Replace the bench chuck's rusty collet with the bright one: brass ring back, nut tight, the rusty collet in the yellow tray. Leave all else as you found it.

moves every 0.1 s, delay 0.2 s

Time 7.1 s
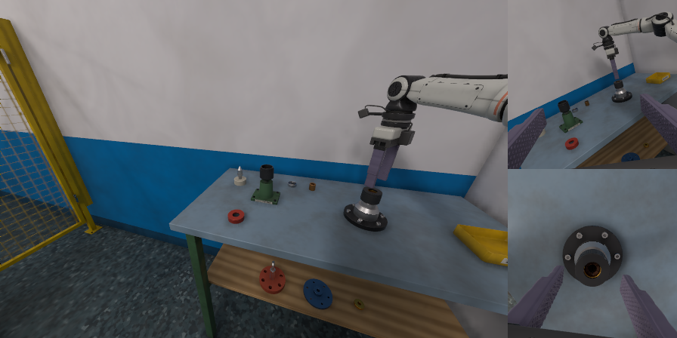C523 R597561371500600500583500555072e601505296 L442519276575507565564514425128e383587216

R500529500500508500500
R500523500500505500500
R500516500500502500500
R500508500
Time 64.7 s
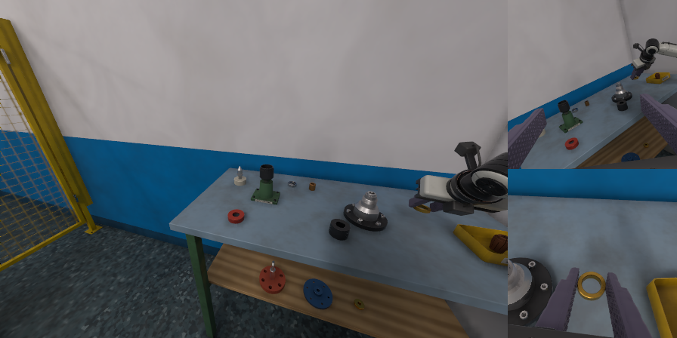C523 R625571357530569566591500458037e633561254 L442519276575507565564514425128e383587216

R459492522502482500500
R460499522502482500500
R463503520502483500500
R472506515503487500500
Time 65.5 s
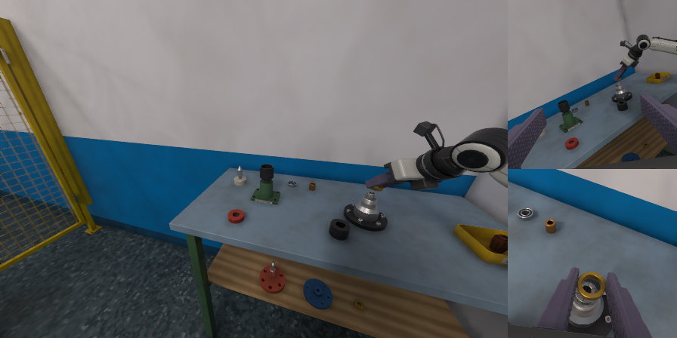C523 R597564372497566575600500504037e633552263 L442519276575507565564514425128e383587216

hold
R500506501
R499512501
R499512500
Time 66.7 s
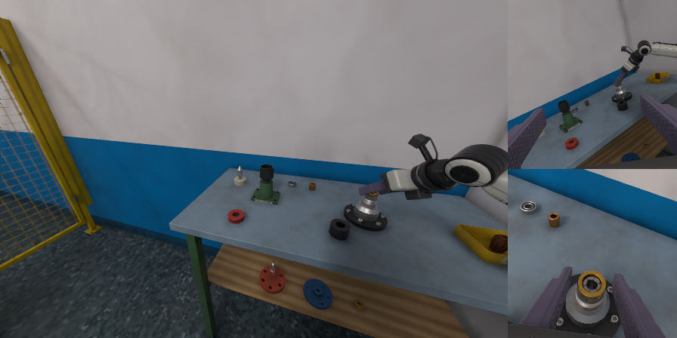C523 R597570373495566575600500506058e633555261 L442519276575507565564514425128e383587216

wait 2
R499491499498501500500
R497482498494502501503
R490478494490503502500
R482479489486504503505
R475485484483504503500
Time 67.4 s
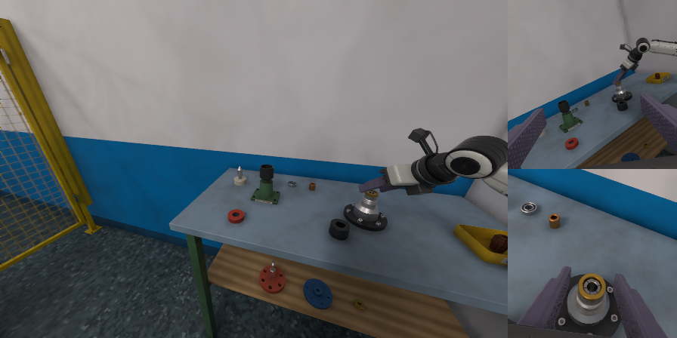C523 R596567372496569573600501505058e633551264 L442519276575507565564514425128e383587216

R470492482482505502507
R467499481483505502500
R467504481483505502500
R469510481482506502500e482474523
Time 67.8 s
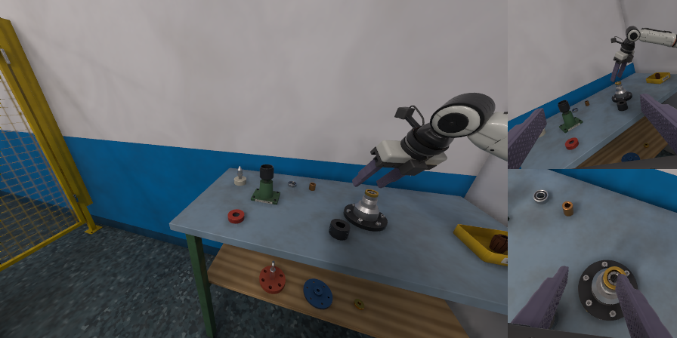C523 R588560367496582558600505499065e629536275 L442519276575507565564514425128e383587216

R470517482482506501504e482481522
R475525484483505501500
R482530486483505501500
R489532490484506501500
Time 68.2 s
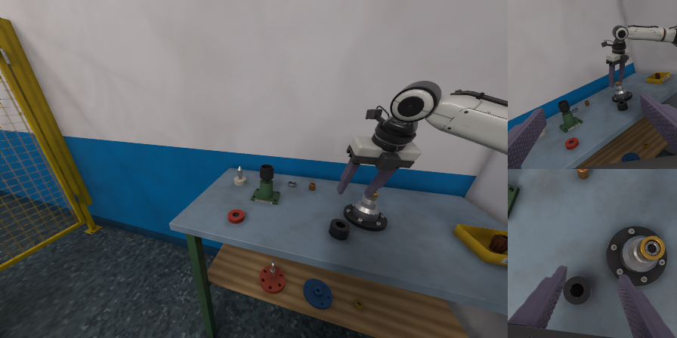C523 R572564358499595531599506487069e622524285 L442519276575507565564514425128e383587216

R493531493485506500503e486492514
R497524495489504500500e489493510
R499516497493502500500
R500508499496501500500
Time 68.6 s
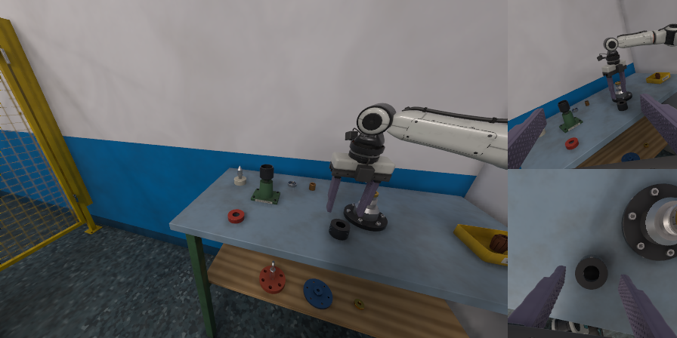C523 R566578353500600507597502477072e615520292 L442519276575507565564514425128e383587216

hold
R500500500
hold
R500501500
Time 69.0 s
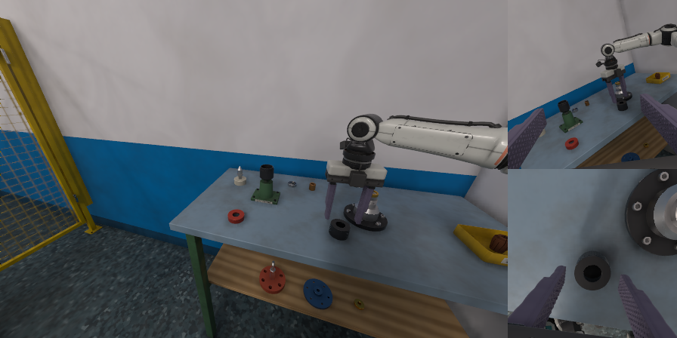C523 R566582352500600500597500475072e613519294 L442519276575507565564514425128e383587216

R500509500
R501519500
R501524500e502503499
R500524499e501501499
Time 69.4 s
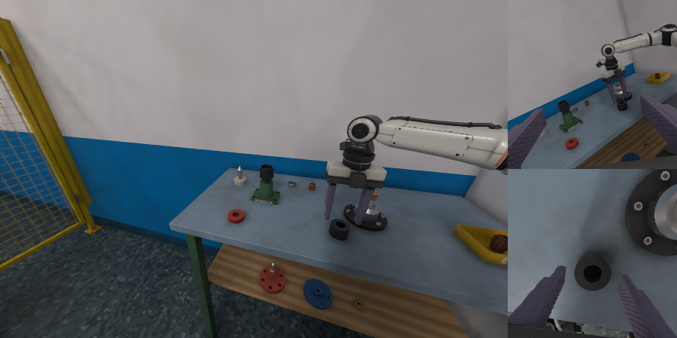C523 R566584352500600500597500475072e613520294 L442519276575507565564514425128e383587216

R499519499
R500513500
R500506501
R500502500
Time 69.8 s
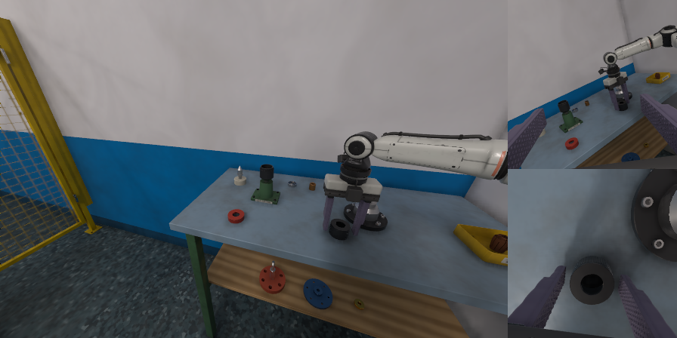C523 R566593352500600500597500475072e613521294 L442519276575507565564514425128e383587216

R500500500
R500500500500500500460
R500500500500500500460
R500500500500500500460
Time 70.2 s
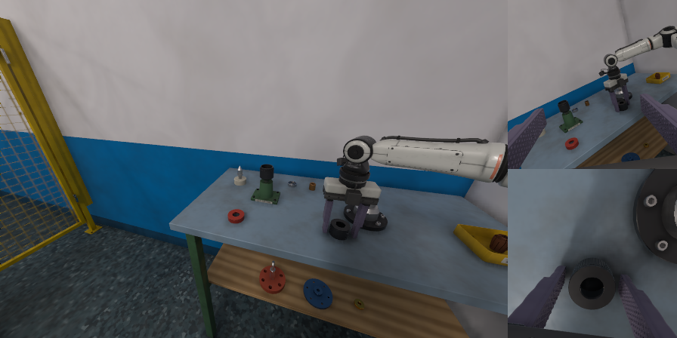C523 R566595352500600500597500475072e613521294 L442519276575507565564514425128e383587216

R500500500500500500460
R500499500500500500490
R500499500500500500490
R500499500500500500490
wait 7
R500498501
hold
R500499500
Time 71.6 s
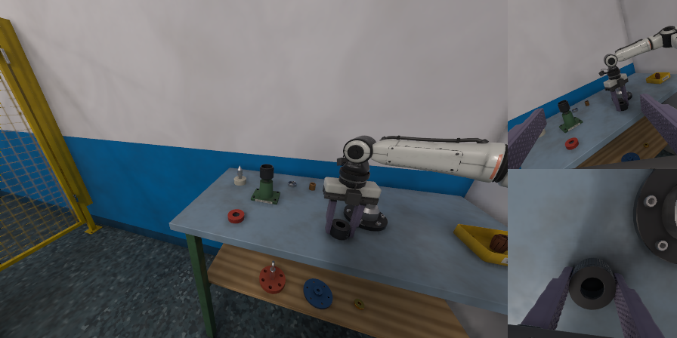C523 R566595352500600500597500475054e613521294 L442519276575507565564514425128e383587216

hold
R500497500
R500488500
R500477500
R502463501
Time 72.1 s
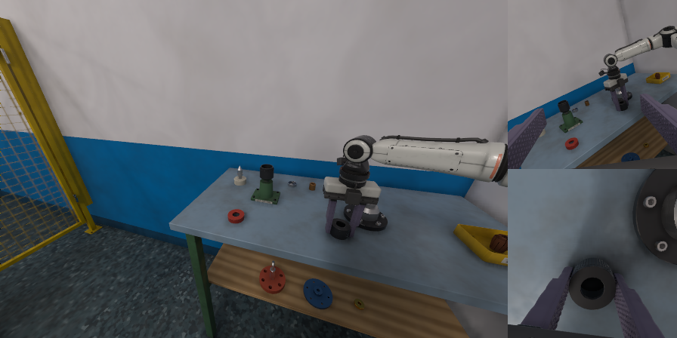C523 R566595352500600500597500475054e613521294 L442519276575507565564514425128e383587216

R505454503
R509452505
R515455508
R521462513
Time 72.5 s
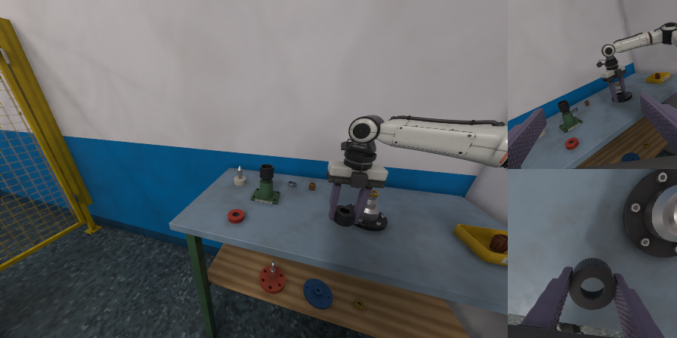C523 R567580353500600500597500475054e613517293 L442519276575507565564514425128e383587216

R528472517
R535484521
R539494523
R539500523
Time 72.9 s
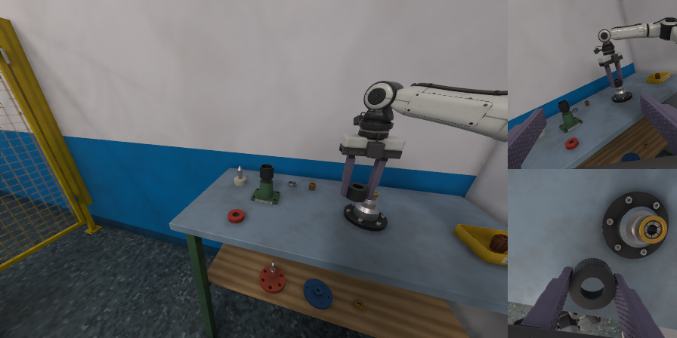C523 R576564358500600500597500475054e610512293 L442519276575507565564514425128e383587216

R536502521
R527504516
R516505510
R507504505
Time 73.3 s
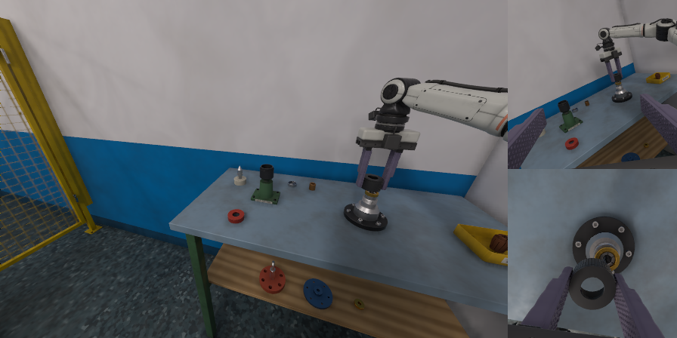C523 R593563368499600499597501475054e607512296 L442519276575507565564514425128e383587216

R502501502
hold
R500499500
hold
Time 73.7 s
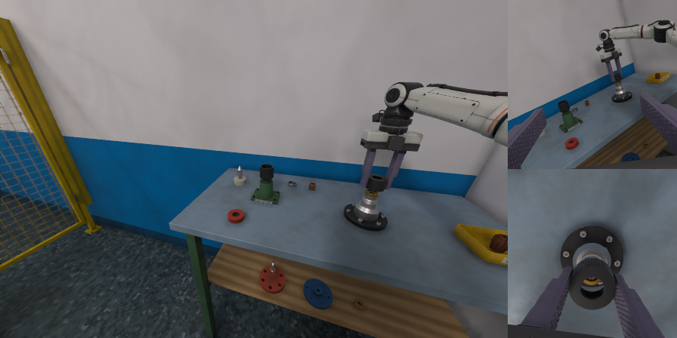C523 R597565370500600500597500475054e605513298 L442519276575507565564514425128e383587216

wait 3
R500500499
hold
R500499500
hold
R499502500500498500500
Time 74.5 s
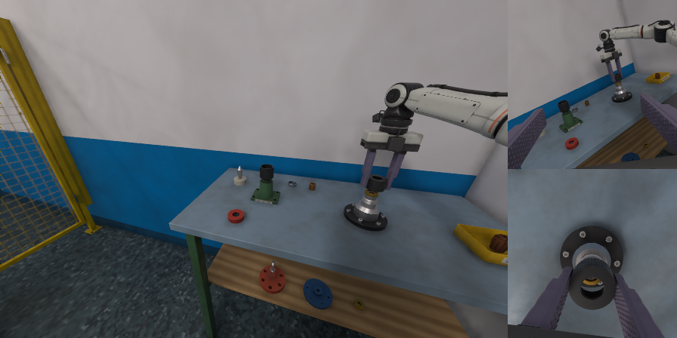C523 R597565370500600500597500475054e606513297 L442519276575507565564514425128e383587216

R499507500500496500500
R499511500500494500500
R499514500500492500500
R500514500500493500500
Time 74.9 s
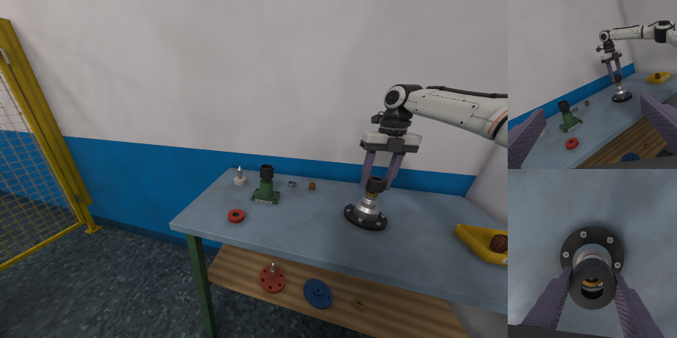C523 R597566371500600500598500478054e606513298 L442519276575507565564514425128e383587216

R500512499500495500500
R500509499
R500507500
R500505500
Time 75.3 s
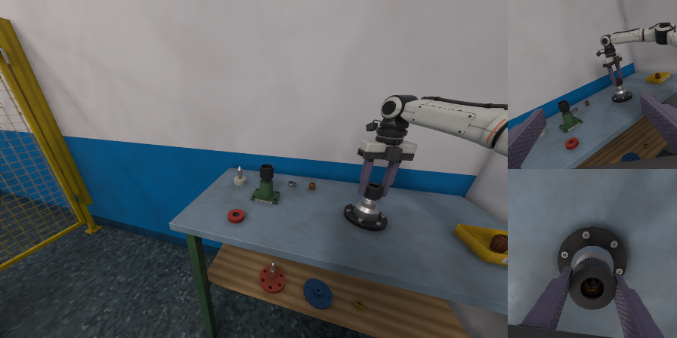C523 R597572371500600500599500487054e608516297 L442519276575507565564514425128e383587216

hold
R500500500500499500500
hold
hold
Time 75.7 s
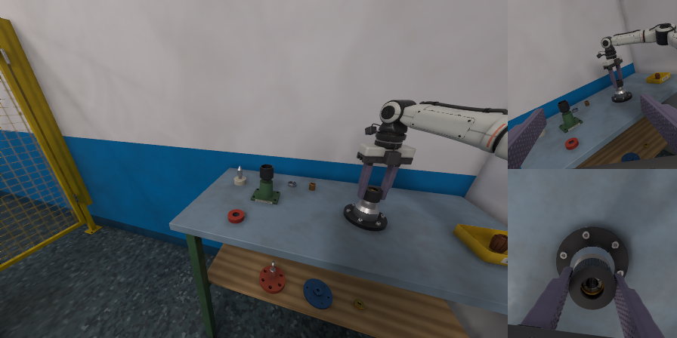C523 R597575371500600500599500488054e609517297 L442519276575507565564514425128e383587216

R500500501500523500500
R500500501500545500500e500502501
R500500501500552500500
R500500500500553500500
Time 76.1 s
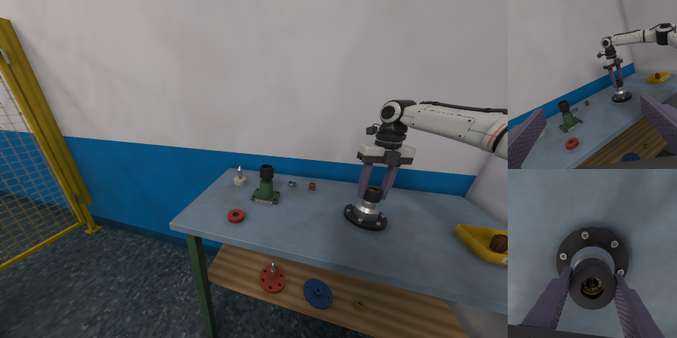C523 R597575370500600500597500476054e608516297 L442519276575507565564514425128e383587216

R500500500500553500500
R500500500500553500500
R500500500500553500500
R500500500500553500500
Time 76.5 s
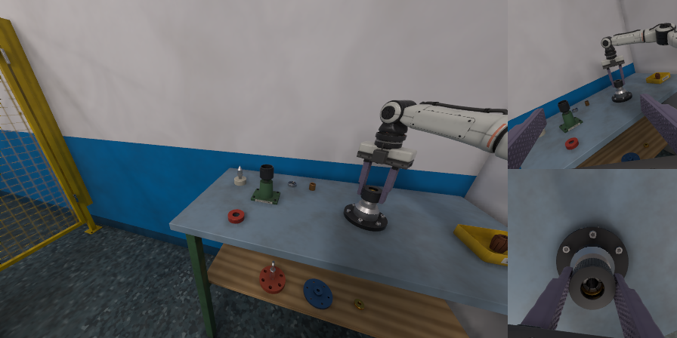C523 R597575370500600500551500414054e609516297 L442519276575507565564514425128e383587216

R500500500500553500500
R500500500500553500500
R500500500500553500500
R500501500500553500500
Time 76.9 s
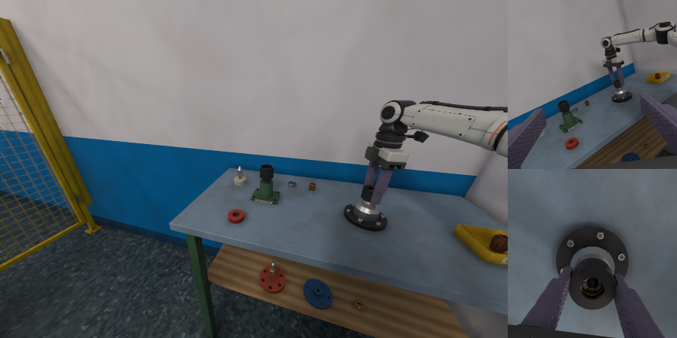C523 R597575371500600500473500404054e608515297 L442519276575507565564514425128e383587216

R500501499500552500500
R500501499500552500500
R500501499500553500500
R500501499500553500500
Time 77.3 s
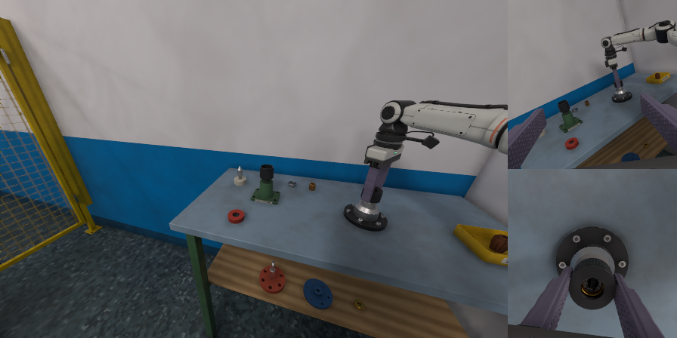C523 R597575371500600500417500444054e608514296 L442519276575507565564514425128e383587216

R500501499500553500500
R500501499500553500500
R500501499500553500500
R499501499500553500500
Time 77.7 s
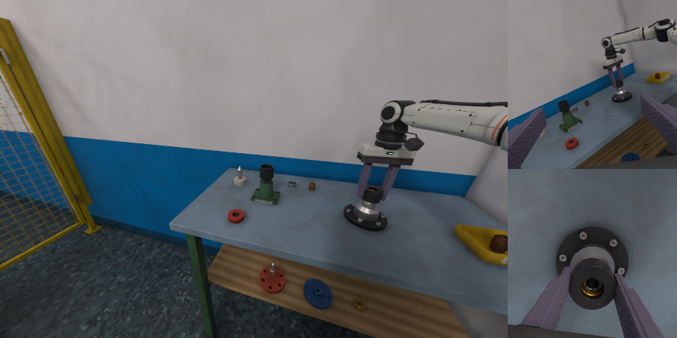C523 R597575371500600500402500521054e607512296 L442519276575507565564514425128e383587216

R499501499500552500500
R499501499500552500500e499498500
R499501499500553500500
R499501499500553500500
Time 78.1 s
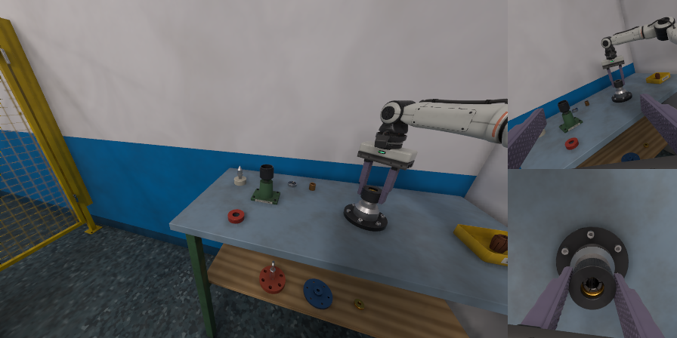C523 R597575371500600500456500590054e606510296 L442519276575507565564514425128e383587216

R499501500500553500500
R499501500500553501500
R499501500500552501500
R499501500500549500514
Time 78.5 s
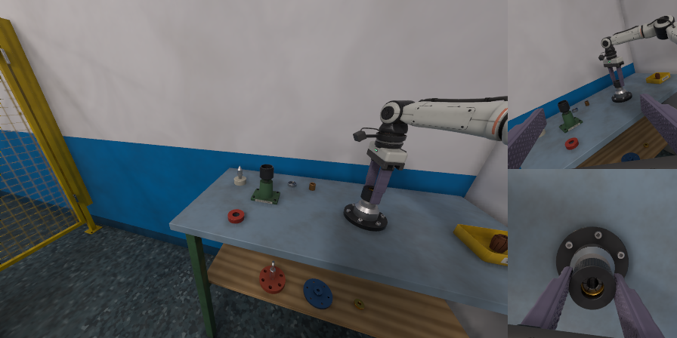C523 R597575371500600500534500594054e605508296 L442519276575507565564514425128e383587216

R499501500500533500509
R499501500500514500500
R499501500500504500500
hold
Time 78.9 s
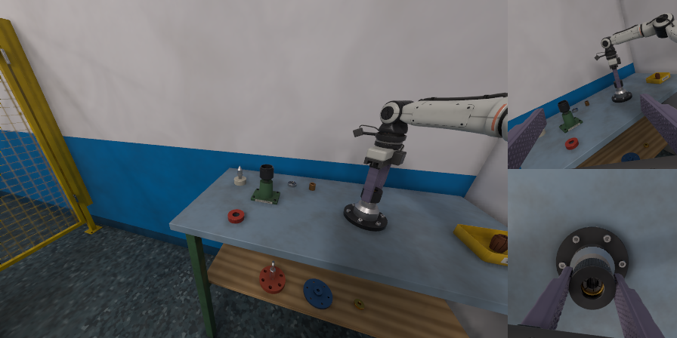C523 R597575371500600500583500555054e603506296 L442519276575507565564514425128e383587216

hold
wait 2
R500500500500477500500
R500500500500454500500
R501500500500446500500
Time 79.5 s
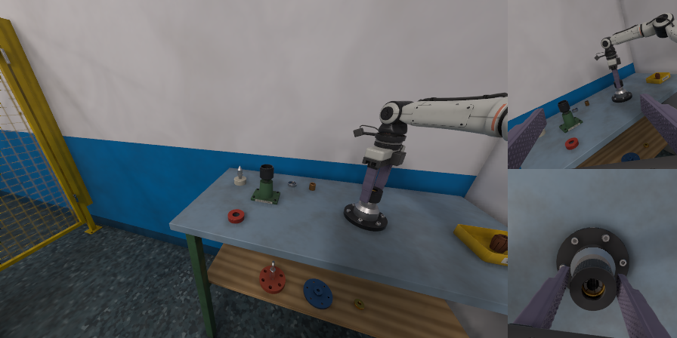C523 R597575371500600500587500549063e603506296 L442519276575507565564514425128e383587216

R501500500500446500500
R500500500500446500500
R499500500500446500500
R500500500499446500500
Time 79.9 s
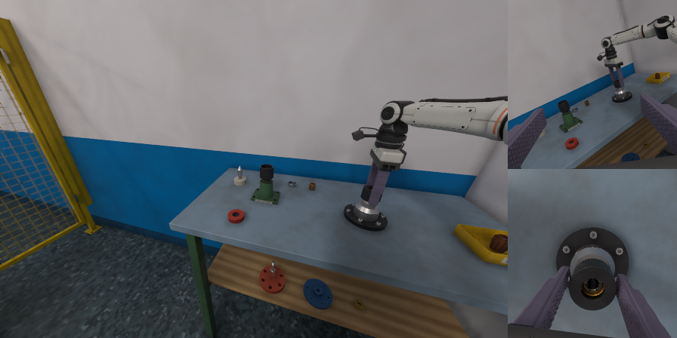C523 R597575371500600501530499595063e605509296 L442519276575507565564514425128e383587216

R500500500499446500500
R500500500500446500500
R500500500500446500500
R500500500500446500500
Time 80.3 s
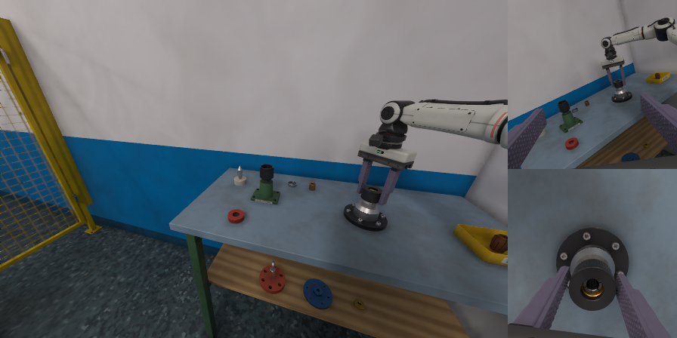C523 R597575371500600500460500591063e606511296 L442519276575507565564514425128e383587216

R500500500500446500500
R500500500500446500500
R500500500500446500500
R500499500500446500500
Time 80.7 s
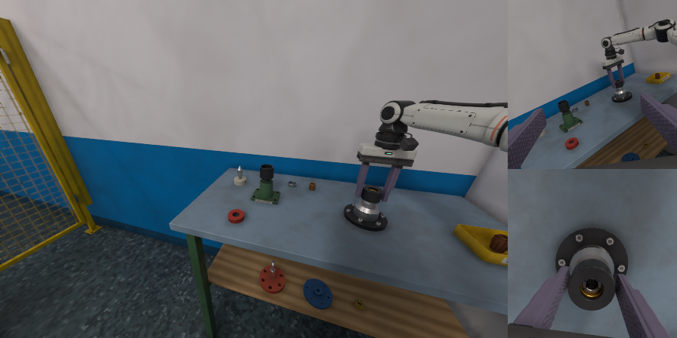C523 R597575371500600500405500533063e607513296 L442519276575507565564514425128e383587216

R501499500500446500500
R501500500500446500500
R500500500500446500500
R500500500501446500500
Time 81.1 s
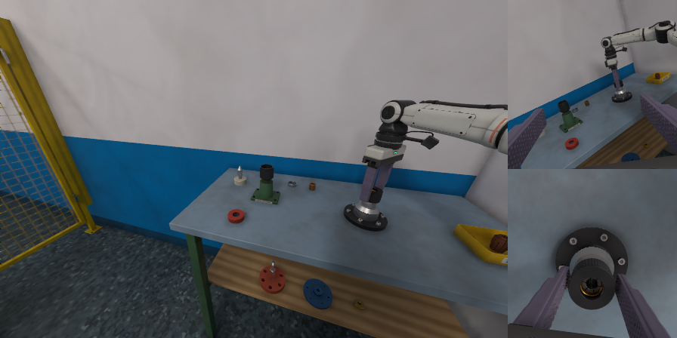C523 R597575371500600500417500444063e608514297 L442519276575507565564514425128e383587216

R500500500501446500500
R500500500500446500500
R499500500500446500500
R499499501500446500500
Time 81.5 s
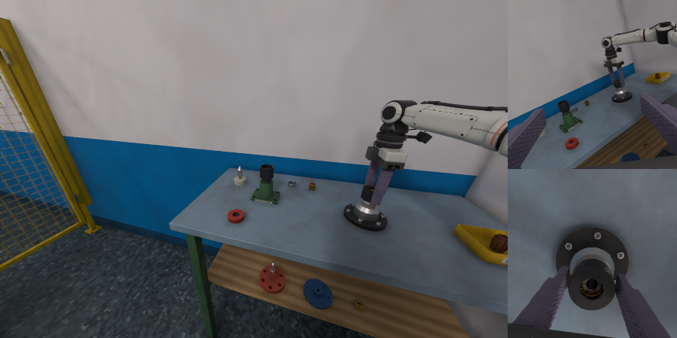C523 R597575370500600500474500403063e609515296 L442519276575507565564514425128e383587216

R500500500500446499500
R500500500500446500500
R500500500500450500460
R501500500501466500460
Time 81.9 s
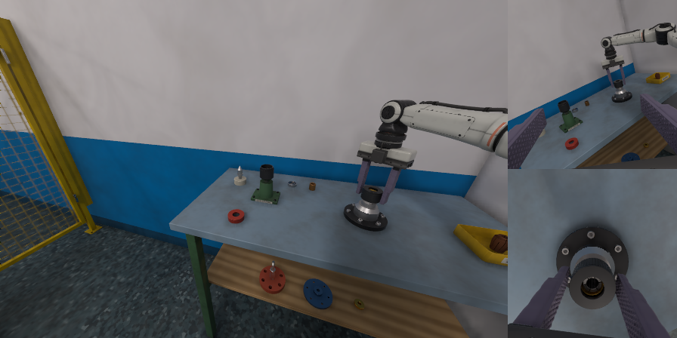C523 R597575371500600500562500421063e608516297 L442519276575507565564514425128e383587216

R500500500500484500460
R500499500500495500500
R500500500500503500460
R500500500500523500490
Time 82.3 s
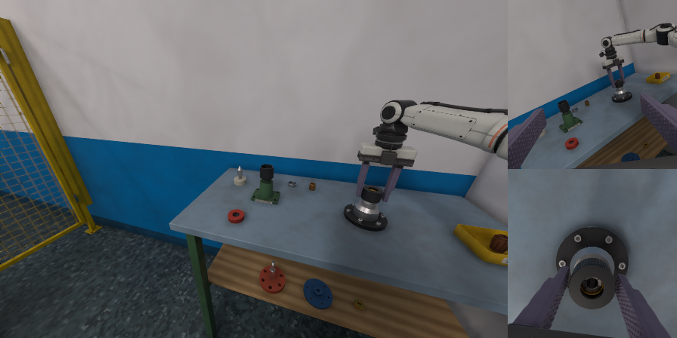C523 R597575370500600500592500462063e609517297 L442519276575507565564514425128e383587216

R500500500500544500490
R500500500500553500490
R500500500500555500500e500501500
R500500500500555500500
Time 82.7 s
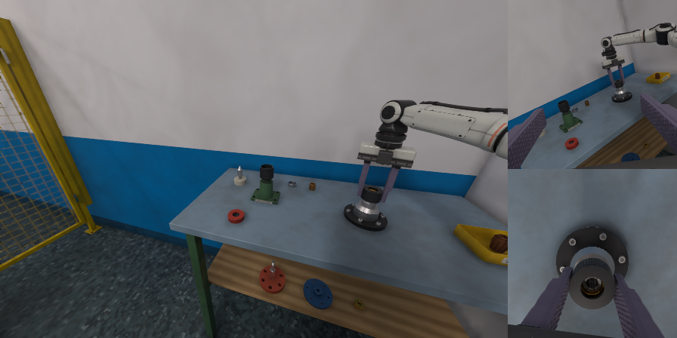C523 R597575371500600500582500443054e608516297 L442519276575507565564514425128e383587216

R500500500500555500500
R500500500500555500500
R500500500500555500500
R500500500500555500500
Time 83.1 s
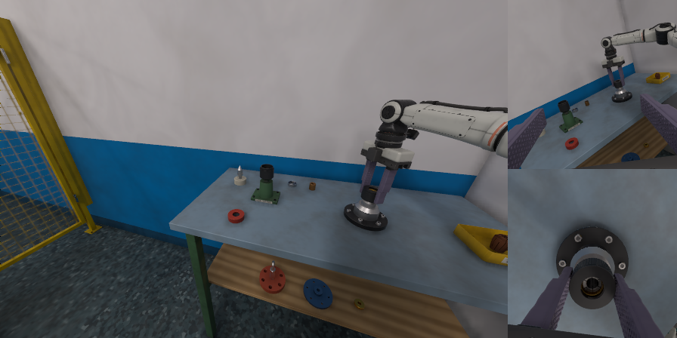C523 R597575371500600500502500400054e608516297 L442519276575507565564514425128e383587216

R500500500500555500500
R500500500500555500500
R500500499500555500500
R500500499500555500500
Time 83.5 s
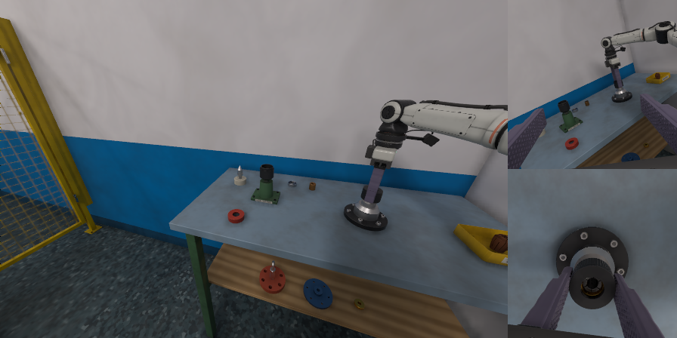C523 R597575371500600500428500431054e608514297 L442519276575507565564514425128e383587216

R500500499500555500500
R500500499500555500500
R500500499500555500500
R500500499500555500500
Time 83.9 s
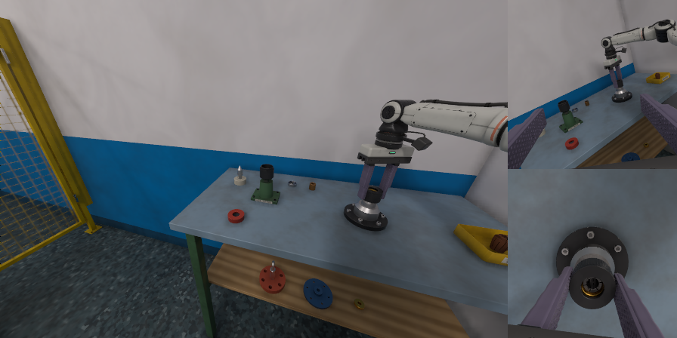C523 R597575371500600500400500508054e607512296 L442519276575507565564514425128e383587216

R499500499500555500500
R499500499500555500500
R499500499500555500500
R499500499500555500500
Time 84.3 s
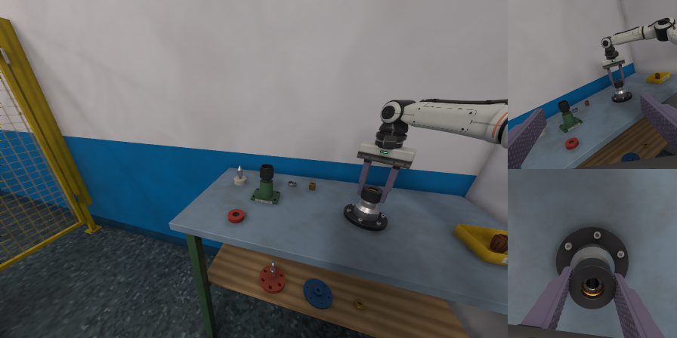C523 R597575371500600500439500579054e606510296 L442519276575507565564514425128e383587216

R499500500500555500500
R499500500500555500500
R499500500500555500500
R499500500500555500500
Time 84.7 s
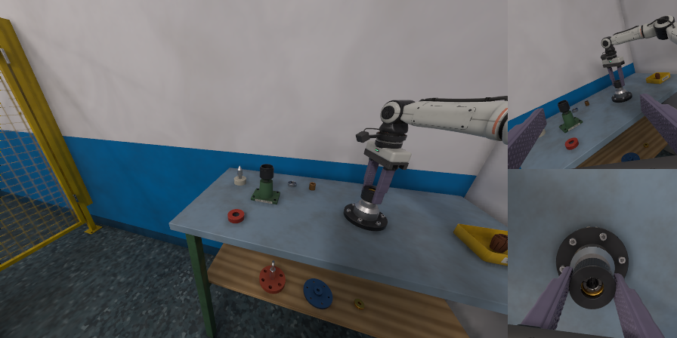C523 R597575371500600500518500598054e605508296 L442519276575507565564514425128e383587216

R499500500500551500514e499498500
R499500500500534500509
R499500500500515500500
R500500500
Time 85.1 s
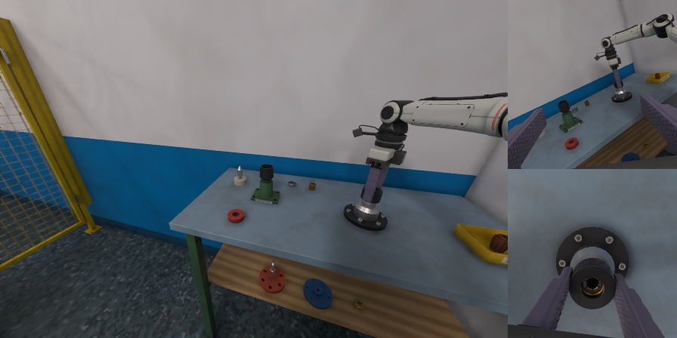C523 R597575371500600500578500562054e604507296 L442519276575507565564514425128e383587216

hold
hold
hold
hold
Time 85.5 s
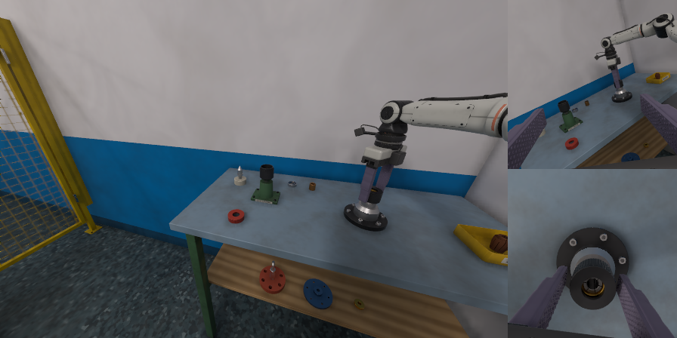C523 R597575371500600500590500543068e604507296 L442519276575507565564514425128e383587216

hold
hold
hold
R500500500500477500500
R500500500500454500500
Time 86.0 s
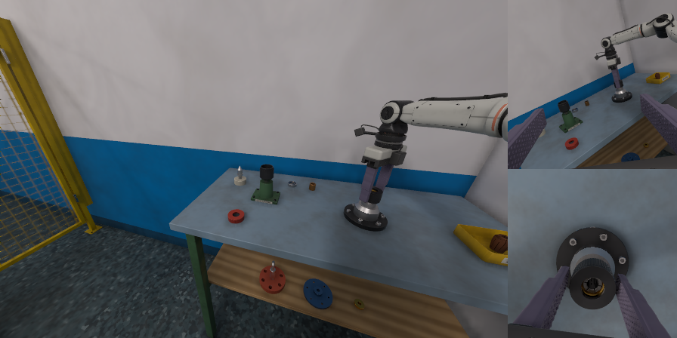C523 R597575371500600500590500543063e604507296 L442519276575507565564514425128e383587216

R500500500500446500500
R500500500500445500500
R500500500500445500500
R500500500500445500500
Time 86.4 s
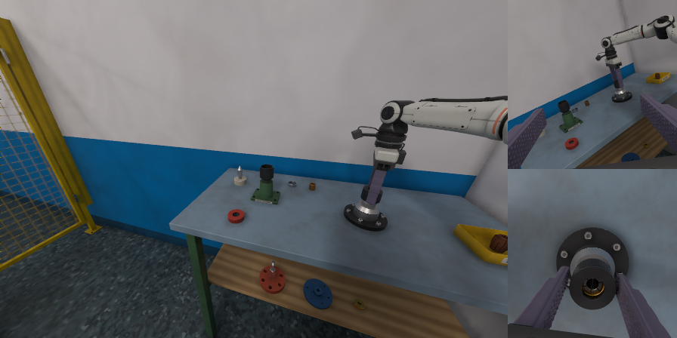C523 R597575371500600500545500589063e605508296 L442519276575507565564514425128e383587216

R500500500500446500500
R500500500500446500500
R500500500499445500500
R500500500500445499500
